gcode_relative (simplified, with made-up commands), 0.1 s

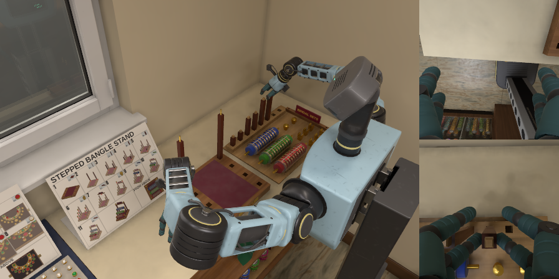R 601 -531 177, 50 -4 -86, -7 -100 0, 30, tips 19 -23 131, 19 23 131, -19 15 129, -19 -15 129. L 368 299 256, 0 0 -100, 0 -100 0, 112, tips 19 66 131, 19 -66 131, -19 -66 131, -19 66 131. Base. Camera -126 751 1174, 48 -57 -66, -76 -65 0

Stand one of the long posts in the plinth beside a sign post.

T1 G91 G1 X0.1 Y-0.7 Z6.7 A0.0 B0.0 C0.0 S29.8
